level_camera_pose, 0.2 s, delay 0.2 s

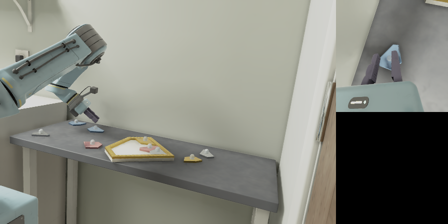R -272 278 1061, 75 66 8, 11 0 -99, 28. Camera 329, 2 20 98, 100 -9 0
R432569515575566508511500401028

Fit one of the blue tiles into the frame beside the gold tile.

R432571515575566508511500401028
